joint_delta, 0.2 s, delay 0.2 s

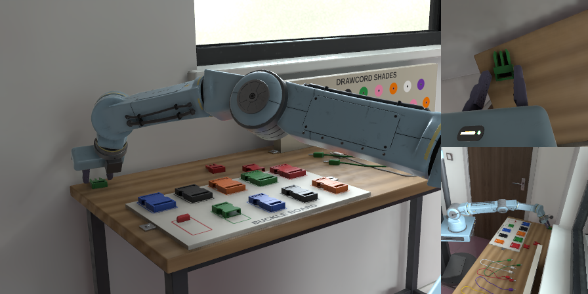R joints 3 75 27 30 139 -60 69, 887 -15 827, 54 -29 -79, -48 -88 0, 41. Torso joints 430. Base. Camera -1 738 1160, 58 -78 -24, -80 -60 -3

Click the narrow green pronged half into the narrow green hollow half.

R496516500484498503498500 B500500500
